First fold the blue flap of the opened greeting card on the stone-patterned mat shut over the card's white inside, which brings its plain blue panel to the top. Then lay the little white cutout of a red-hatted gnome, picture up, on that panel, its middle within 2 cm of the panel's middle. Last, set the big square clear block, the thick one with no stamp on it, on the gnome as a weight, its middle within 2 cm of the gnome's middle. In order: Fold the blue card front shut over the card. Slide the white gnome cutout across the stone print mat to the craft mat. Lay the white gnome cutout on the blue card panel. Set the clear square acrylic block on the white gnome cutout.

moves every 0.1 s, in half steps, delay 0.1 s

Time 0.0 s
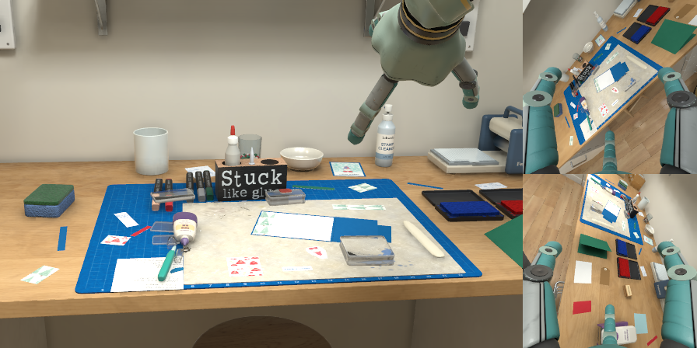C518 R675554483416551519520495598142t500418647i571541647m429541647e789552465 L546534433505559581598513484142t500582647i571459647m429459647e576461432

R502498498 L502498498
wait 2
R500498498e501498496 Le495498505
Re502494492 Le489496506
Re502490488 L500498498e482492506
R500500498e503488484 Le480492508
Re506486483 L501500496e478490508
Re506482481 Le476488509
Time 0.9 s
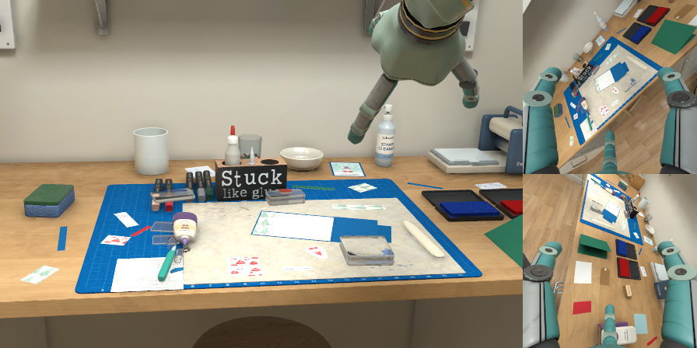C518 R675554483416551519519495598142t500418647i571541647m429541647e789550464 L546534433505559581598513484142t500582647i571459647m429459647e574459433

Re505480478 Le474488509
Re505478477 Le472486508
Re505476475 Le470488508
Re505474475 Le470486508
Re505472475 Le470488508
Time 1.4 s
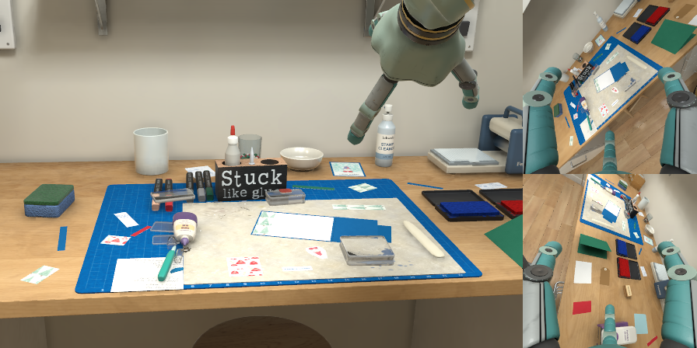C518 R675554483416551519520495598142t500418647i571541647m429541647e790546460 L546534433505559581598513484142t500582647i571459647m429459647e569456433

Re503470474 Le470488506
Re503468474 Le472488506
Re503466476 Le472488504
Re501468476 Le474488505
Re501470478 Le477490503
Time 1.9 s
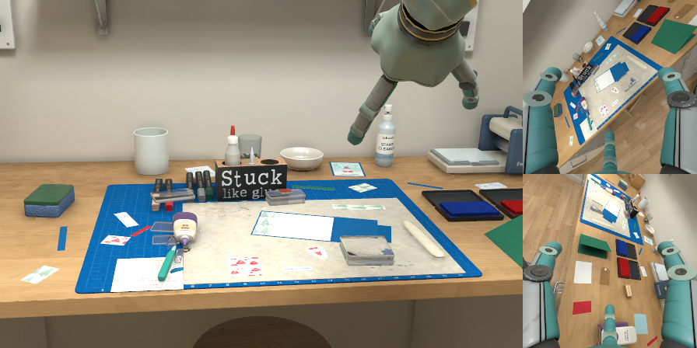C518 R675554483416551519519495598142t500418647i571541647m429541647e791540455 L546534433505559581598514484142t500582647i571459647m429459647e563453433

Re500472482 L502496498e481492504
Re499474484 Le485494505
R502496498e499476487 Le489494504
Re498480489 Le491494504
hold
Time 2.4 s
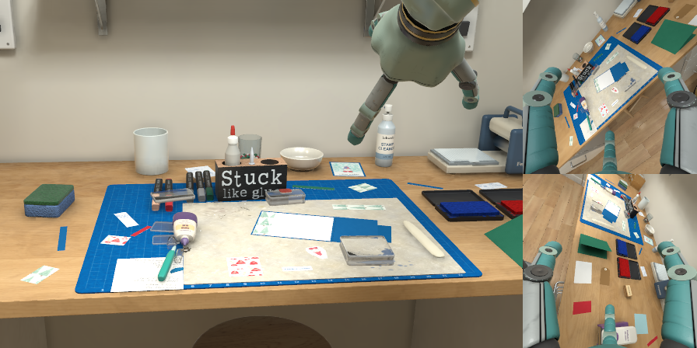C518 R675554483416551519519495598142t500418647i571541647m429541647e791535451 L546534433505559581598513484142t500582647i571459647m429459647e558451433

hold
hold
hold
hold
hold
L499494496500500502500
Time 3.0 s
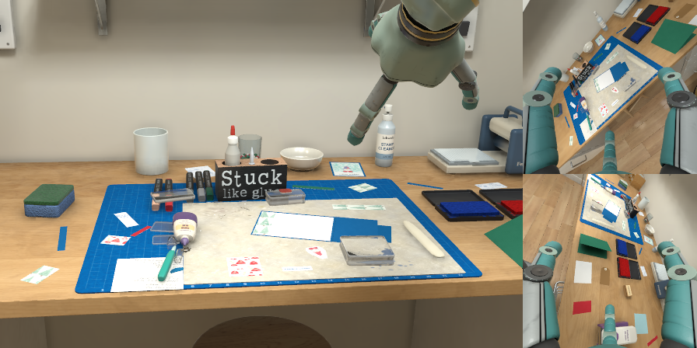C518 R675554483416551519520495598142t500418647i571541647m429541647e791533450 L546534433505559581598513484142t500582647i571459647m429459647e557451433

L493496492495498505500
L484496487490498510500
L475498482483496515500e522522543
L465496480475496519500e532534562
L457494479470494526500e542550574
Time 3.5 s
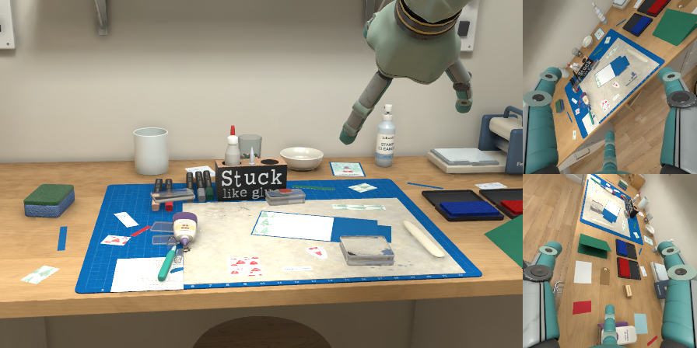C518 R675554483416551519520495598142t500418647i571541647m429541647e791533450 L543534431501564577597517485142t500582647i571459647m429459647e559452435

L451490481467496532500e552560584
L446486485463498539500e561574589
L446480495462502543500e569590590
L447476507461508547500e579602590
L454474523463514549500e585620583
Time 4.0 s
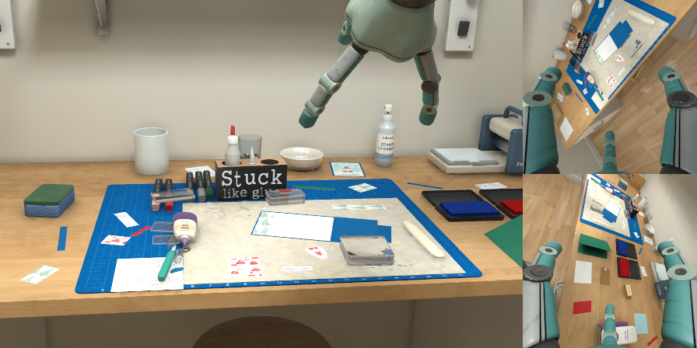C518 R675554483416551519520495598142t500418647i571541647m429541647e791533450 L532533428483578560591535480142t500582647i571459647m429459647e568463450

L463476541465520552500e596636577
L475480560467526550500e602648567
L492490578469532549500e610656552
L509502592472538543500e613660536
L528514600478542538500e614660520
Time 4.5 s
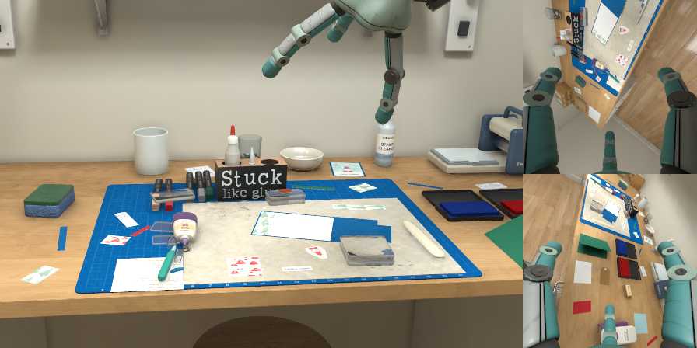C518 R675554483416551519520495598142t500418647i571541647m429541647e791533450 L525530435466582546574554459142t500582647i571459647m429459647e585487464

R501496496 L543526605481546533500e614656504
L558536602484546525500e611648489
L569546598488546520500e603636475
L578552588491544514500e597620467
L578554576494540509500e587604465
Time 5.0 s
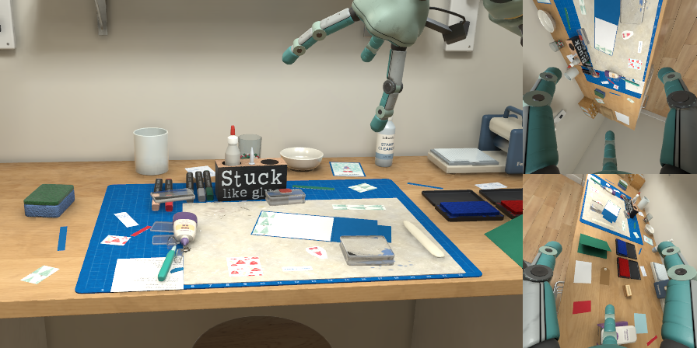C518 R676554483416551519520495598142t500418647i571541647m429541647e791533450 L534536457462580546543559432142t500582647i571459647m429459647e606516466

L575550561495536505500e575586465
L566542547496530501500e560568468
L554534534498524502500
L536522522498516500500
L522512511
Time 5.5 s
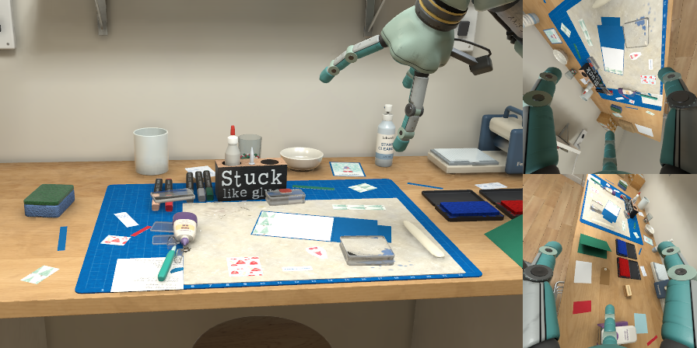C518 R676554483416551519520495598142t500418647i571541647m429541647e791533450 L547545469470581550525558422142t500582647i571459647m429459647e620532460

hold
hold
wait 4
L499494494
hold
hold
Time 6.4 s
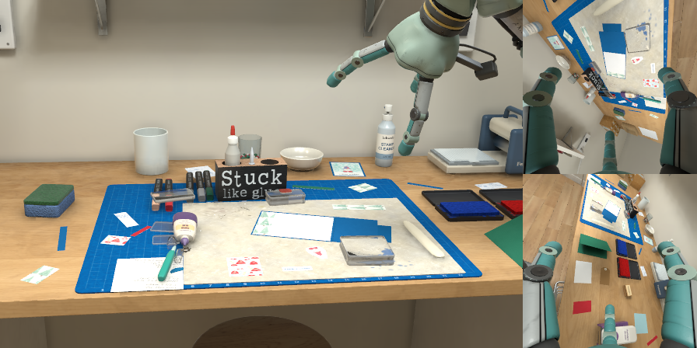C518 R676554483416551519520495598142t500418647i571541647m429541647e791533450 L549547470471581551523557421142t500582647i571459647m429459647e623534459

hold
Lt500499500i499500500m501500500
L502502502497504504500t500491500i492505500m508505500
L502512509491508506500t500488500i490506500m510506500e513516488
L506530522481518512500t500489500i490506500m510506500e526528481
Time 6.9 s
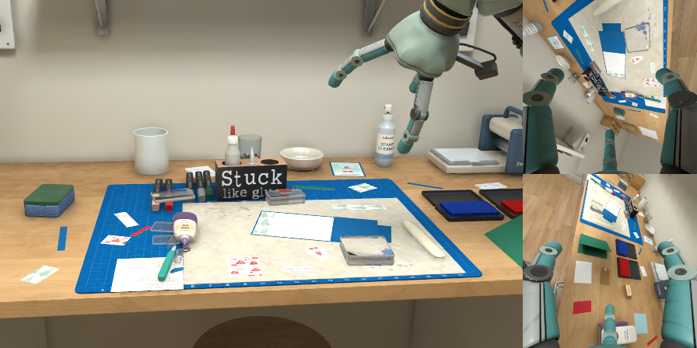C518 R676554483416551519520495598142t500418647i571541647m429541647e791533450 L549547470471581551522557421136t500576647i566462647m434462647e623533459

L509544533472526519500t500492500i491505500m509505500e535542471
L513560546464534527500t500494500i491505500m509505500e534568446
L515572554457540532500t500495500i496502500m504502500e532576435
L518580561452544535500t500495500i497502500m503502500
L519584563452546535500t500501500i495503500m505503500
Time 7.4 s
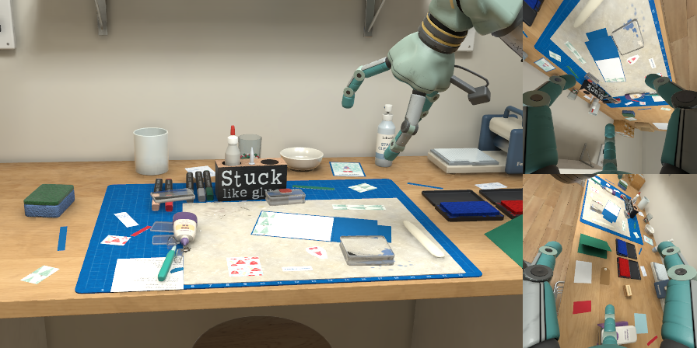C518 R676554483416551519520495598142t500418647i571541647m429541647e791533450 L551557477467587538498540408109t500564647i554469647m446469647e628542452

L519586563449546536500t500491501i481511499m519511499
L519586563451548537500t500497500i499500500m501500500
L519586563449548536500t500488500i491505500m509505500
L519586563452546535500t500502499i509495500m491495500
L519580557454542533500
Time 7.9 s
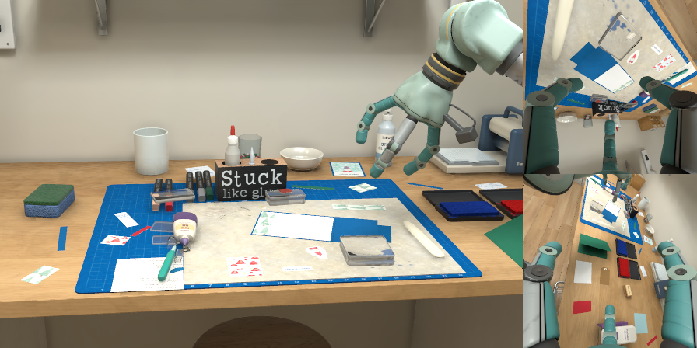C518 R676554483416551519520495598142t500418647i571541647m429541647e791533450 L554572488457588521467506406091t500556647i545474647m455474647e633551443

L516570550459538528500
L513554537469530522500
L509538526478522516500
L505522513488514510500
hold
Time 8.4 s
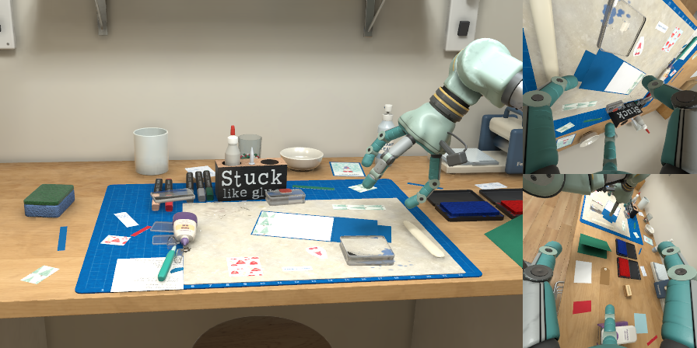C518 R676554483416551519520495598142t500418647i571541647m429541647e791533450 L557586498445583510446474420103t500560647i552470647m448470647e633554439

hold
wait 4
L498496500
hold
hold
L498498498
